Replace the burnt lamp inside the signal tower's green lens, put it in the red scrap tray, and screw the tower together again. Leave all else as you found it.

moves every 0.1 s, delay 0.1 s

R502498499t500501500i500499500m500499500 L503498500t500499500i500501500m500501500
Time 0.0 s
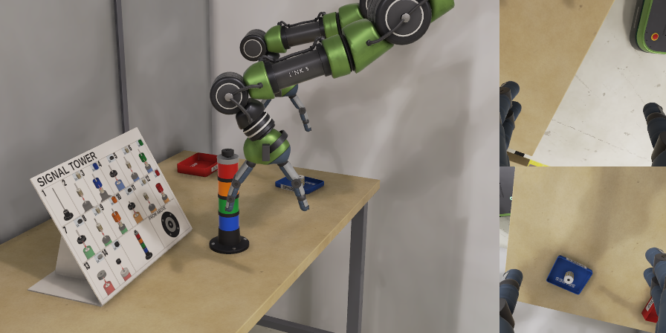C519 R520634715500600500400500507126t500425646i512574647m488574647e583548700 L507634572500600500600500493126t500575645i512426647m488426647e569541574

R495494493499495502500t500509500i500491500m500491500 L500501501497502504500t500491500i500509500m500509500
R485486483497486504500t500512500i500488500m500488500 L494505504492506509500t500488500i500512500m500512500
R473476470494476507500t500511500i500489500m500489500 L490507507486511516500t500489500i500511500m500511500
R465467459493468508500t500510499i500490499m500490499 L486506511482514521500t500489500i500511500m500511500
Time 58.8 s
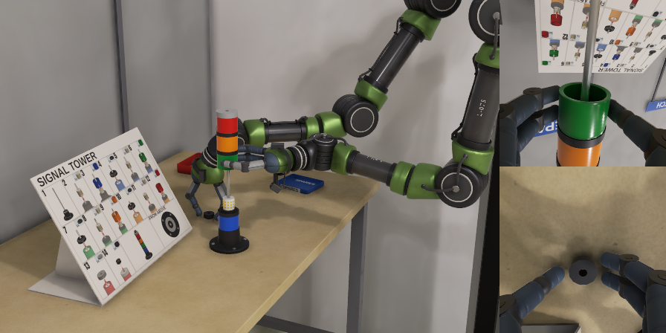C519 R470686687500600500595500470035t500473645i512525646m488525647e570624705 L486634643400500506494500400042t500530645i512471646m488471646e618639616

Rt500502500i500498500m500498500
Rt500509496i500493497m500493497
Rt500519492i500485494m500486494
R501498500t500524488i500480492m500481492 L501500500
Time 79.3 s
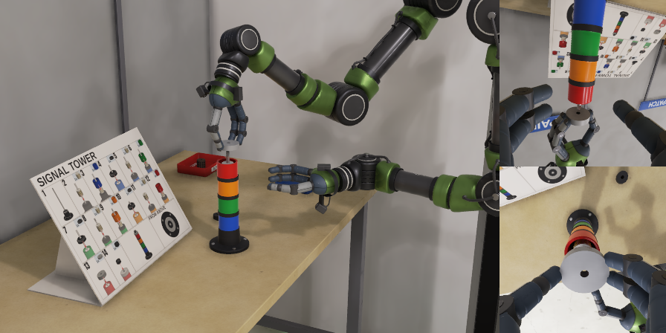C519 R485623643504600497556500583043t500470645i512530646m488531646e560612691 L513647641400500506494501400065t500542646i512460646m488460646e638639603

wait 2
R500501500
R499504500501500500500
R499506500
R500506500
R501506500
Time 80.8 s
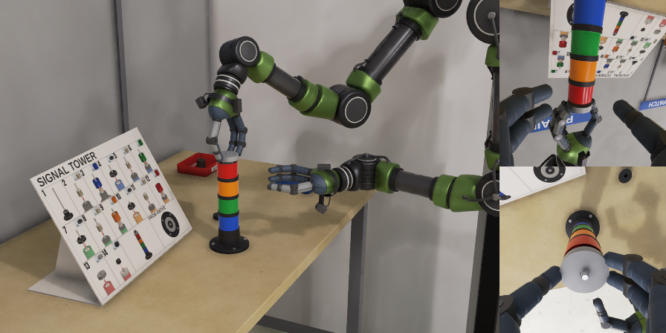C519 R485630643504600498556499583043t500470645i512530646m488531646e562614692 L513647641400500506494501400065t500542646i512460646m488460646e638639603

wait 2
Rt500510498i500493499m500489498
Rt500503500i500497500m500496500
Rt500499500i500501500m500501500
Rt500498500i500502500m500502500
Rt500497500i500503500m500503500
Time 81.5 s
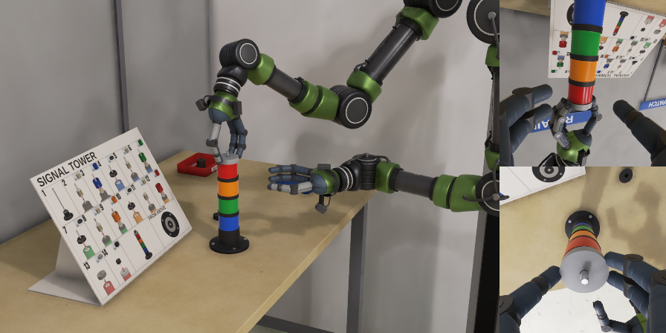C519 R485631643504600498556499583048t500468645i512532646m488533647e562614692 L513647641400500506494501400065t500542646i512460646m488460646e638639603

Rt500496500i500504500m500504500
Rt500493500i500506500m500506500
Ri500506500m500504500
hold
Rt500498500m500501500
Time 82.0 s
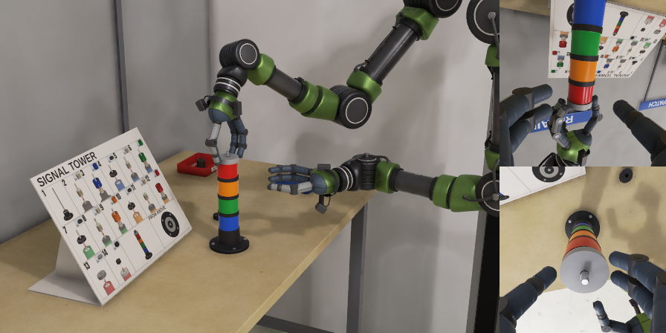C519 R485631643504600498556499583059t500462645i512537646m488538647e562614692 L513647641400500506494501400065t500542646i512460646m488460646e638639603

hold
R497501502
R494504505
R490509511
R490513516
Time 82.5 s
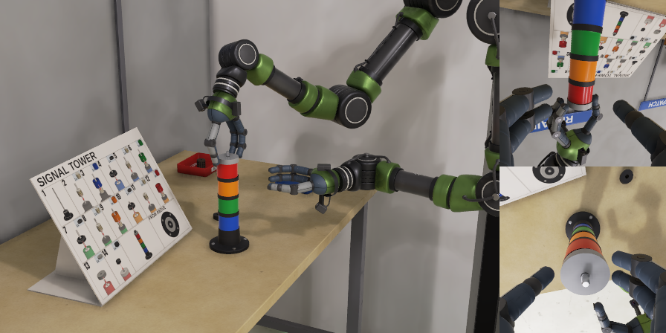C519 R483632644504600498556499583061t500461645i512539646m488539647e562614693 L513647641400500506494501400065t500542646i512460646m488460646e638639603

R493512520
R498510519
R502505515
R505502509
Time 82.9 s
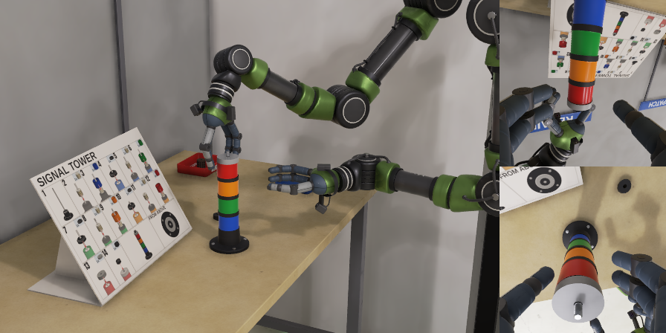C519 R481636650504600498556499583061t500461645i512539646m488539647e562616696 L513647641400500506494501400065t500542646i512460646m488460646e638639603

R505500504
R504500501
hold
hold
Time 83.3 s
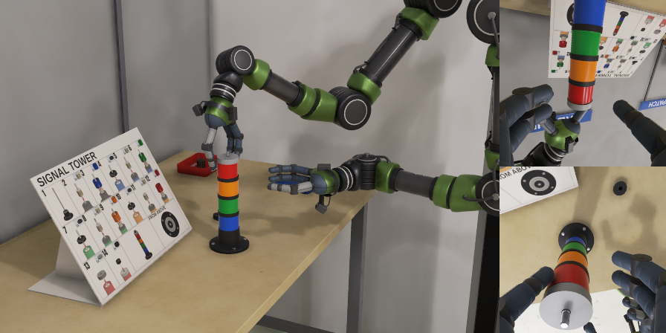C519 R482637651504600498556499583061t500460645i512539646m488539647e563616697 L513647641400500506494501400065t500542646i512460646m488460646e638639603

R499499501
R495498502
R490497505
R488496507
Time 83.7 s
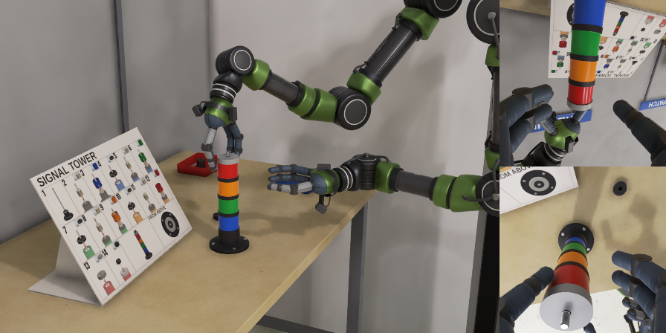C519 R481637652504600498556499583061t500460645i512539646m488539647e562616696 L513647641400500506494501400065t500542646i512460646m488460646e638639603

R490497507
hold
hold
hold
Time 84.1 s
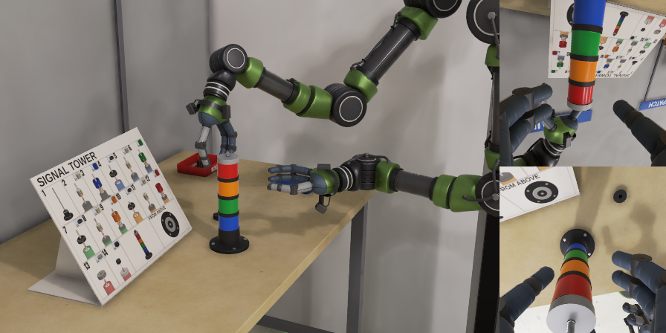C519 R478636654504600498556499583061t500460645i512539646m488539647e560614697 L513647642400500506494501400065t500542646i512460646m488460646e638639603

hold
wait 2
R497503509500498500500t500508500i500492500m500492500
R493509519500496500500t500502500i500499500m500499500
R491519533500492501500t500507500i500495500m500495500
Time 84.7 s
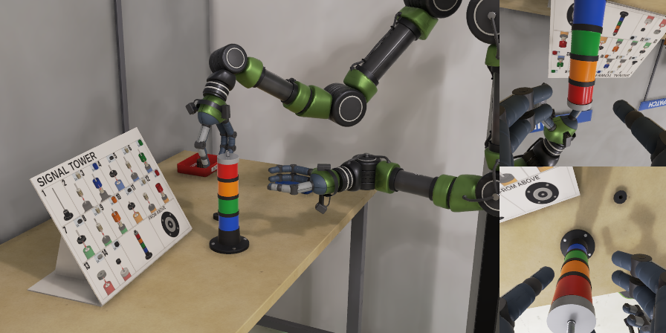C519 R477636655504600498555499583055t500464645i512536646m488536647e560614698 L513647641400500506494501400065t500542646i512460646m488460646e638639603

R492529542500489501500t500505500i500495500m500495500
R496538547500485502500i500495500
R501545548500483502500t500505500i500495500m500495500
R505552545500481502500i500495500m500495500
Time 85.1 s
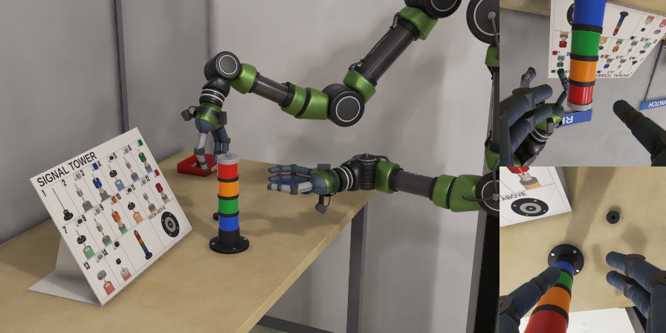C519 R474647668502600499543500590045t500469645i512531646m488531647e561617706 L513647642400500506494501400065t500542646i512460646m488460646e638639603

R507555541500482502500t500505499m500496499
R507554532501484501500t500501500m500498500
R507550524501487501500t500505499i500497499m500496499
R505540514500490501500t500499501i500499500m500500501
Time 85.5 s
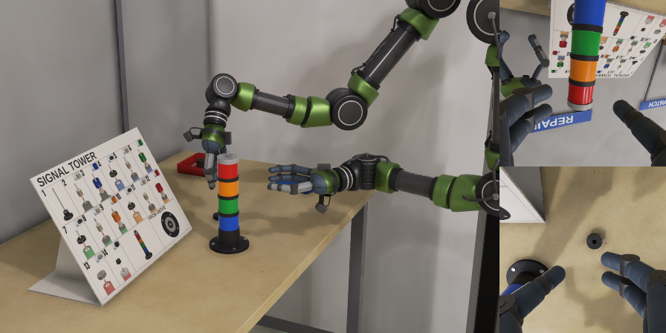C519 R476667682501600500523500597037t500473645i512527646m488527646e565621712 L513647642400500506494500400065t500542646i512460646m488460646e638639603

R503530508500494501500
R502517503i500501501m500501500
hold
hold
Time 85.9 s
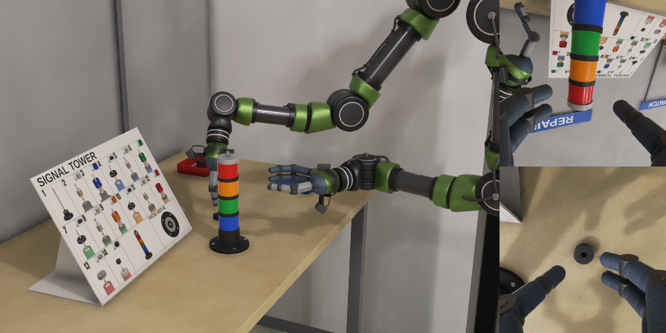C519 R477675684500600500517500598038t500472646i512527647m488527647e566622713 L513647642400500506494500400065t500542646i512460646m488460646e638639603

hold
hold
R500507499
R500516499
R501523500
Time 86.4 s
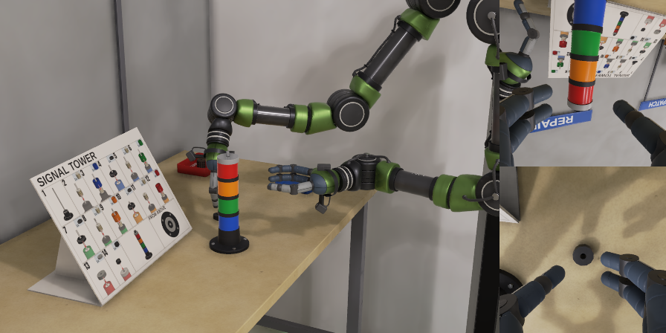C519 R477676684500600500518500598038t500472646i512527647m488527646e566622713 L513647642400500506494501400065t500542646i512460646m488460646e638639603

R501524500
R501521500
R501516500
R501510500
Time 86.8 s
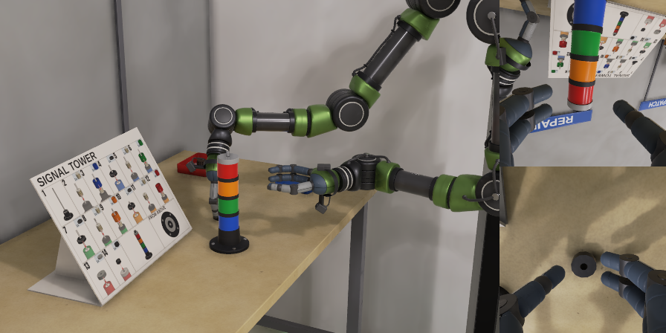C519 R477684684500600500518500598038t500472646i512527647m488527646e565622713 L513647642400500506494501400065t500542646i512460646m488460646e638639603

hold
hold
hold
hold
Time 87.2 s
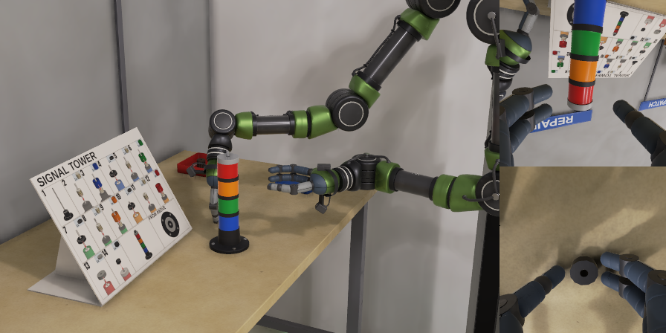C519 R477686684500600500517500598038t500472646i512527647m488527646e565622713 L513647642400500506494501400065t500542646i512460646m488460646e638639603

Rt500509500i500491500m500492500
Rt500512500i500488500m500488500
Rt500503499i500497499m500498500
Rt500511496i500491497m500491498
Rt500520491i500486494m500485494
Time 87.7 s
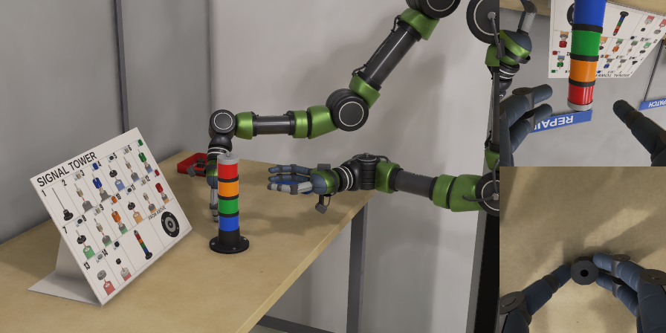C519 R477686684500600500518500598024t500479646i512520647m488521647e565622713 L513647642400500506494501400065t500542646i512460646m488460646e638639603

Rt500526488i500480492m500479492
R501494500t500523489
R501486500m500479492
R500472499500499500500t500521490
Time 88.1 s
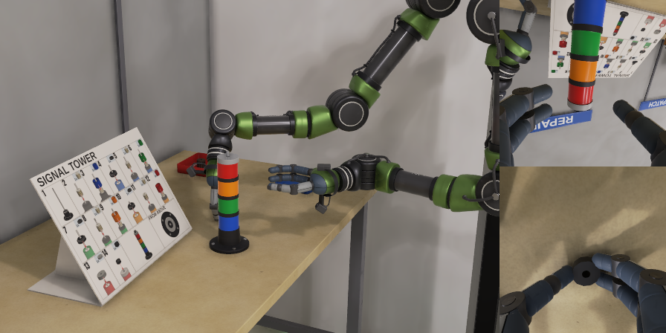C519 R477685684500600500518500598019t500484644i512518646m488520646e566622713 L513647642400500506494501400065t500542646i512460646m488460646e638639603

R498458496500497500500i500480493
R495445490500496500500
R492437484500494500500
R491434479500493500500
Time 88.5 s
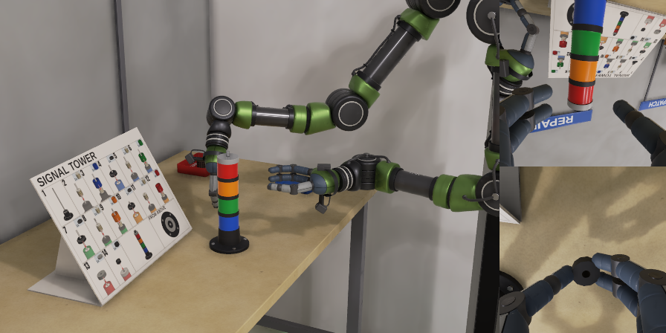C519 R476671682500600500515500599018t500483644i512518646m488520646e563620711 L513647642400500506494500400065t500542646i512460646m488460646e638639603

R490432475500492500500
R492433473500491500500
R494433471501490499500
R497434469501490499500
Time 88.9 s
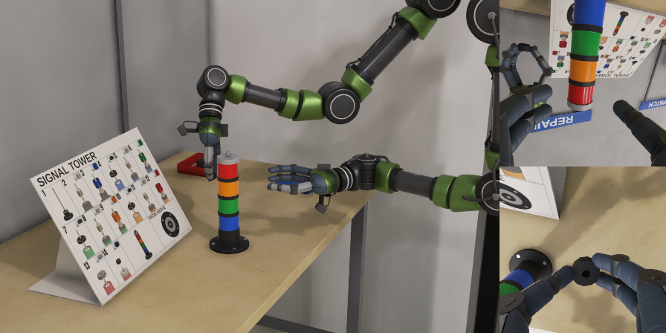C519 R472646673500600500503500600018t500483644i512518646m488519646e555612707 L513647642400500506494501400065t500542646i512460646m488460646e638639603

R499435466500490500500
R503437464500490500500
R508438462500491500500
R515443460500491500500t500520491i500480491m500479491
